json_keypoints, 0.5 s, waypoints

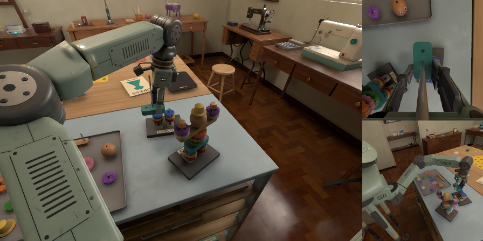R 715 -210 984, 5 16 -99, 96 -28 0, 39. Base. Camera 231 -41 1338, 67 -37 -64, -48 -88 0
{"arm": {"points": [710.0, -230.1, 1101.9, 686.9, -201.9, 983.8, 743.9, -218.8, 983.5]}, "base": [0.0, 0.0, 0.000]}

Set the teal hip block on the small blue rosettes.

{"arm": {"points": [701.7, -265.8, 1095.8, 683.1, -239.4, 977.4, 732.3, -254.3, 977.5]}}
